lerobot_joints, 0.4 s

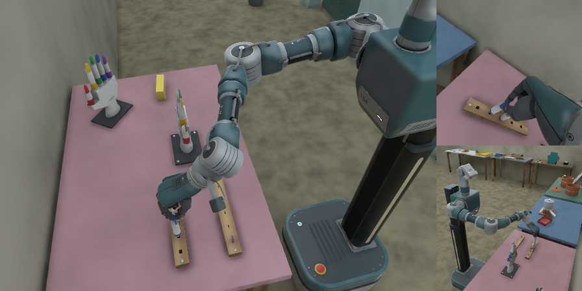R joints 84 5 -90 73 42 -78 82, 665 118 125, 11 0 -99, 99 -12 11, 0, tips 15 40 124, 16 54 125, 6 45 62, -10 43 56, -22 42 51. Torso joints 675. Base. Camera 638 562 856, -14 -65 -74, -97 24 -4
{"j1.pos": 84.5, "j2.pos": 4.9, "j3.pos": -90.1, "j4.pos": 73.3, "j5.pos": 41.9, "j6.pos": -77.8, "j7.pos": 81.7, "grip.pos": 0, "thumb_x.pos": 15.4, "thumb_y.pos": 40.0, "thumb_z.pos": 123.8, "index_x.pos": 16.3, "index_y.pos": 53.7, "index_z.pos": 125.4, "middle_x.pos": 6.4, "middle_y.pos": 45.2, "middle_z.pos": 62.4, "ring_x.pos": -10.4, "ring_y.pos": 43.2, "ring_z.pos": 55.7, "little_x.pos": -21.9, "little_y.pos": 41.6, "little_z.pos": 51.1, "t1.pos": 675.3, "forward.pos": 0.0, "left.pos": 0.0, "turn_left.pos": 0.0}

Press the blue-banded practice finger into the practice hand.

{"j1.pos": 90.0, "j2.pos": 9.3, "j3.pos": -87.2, "j4.pos": 76.6, "j5.pos": 47.2, "j6.pos": -80.6, "j7.pos": 77.3, "grip.pos": 0, "thumb_x.pos": 17.8, "thumb_y.pos": 51.1, "thumb_z.pos": 119.9, "index_x.pos": 18.1, "index_y.pos": 41.4, "index_z.pos": 120.6, "middle_x.pos": 6.3, "middle_y.pos": 44.6, "middle_z.pos": 62.5, "ring_x.pos": -10.1, "ring_y.pos": 42.6, "ring_z.pos": 55.9, "little_x.pos": -21.3, "little_y.pos": 40.8, "little_z.pos": 51.3, "t1.pos": 675.8, "forward.pos": 0.0, "left.pos": -0.2, "turn_left.pos": 0.0}
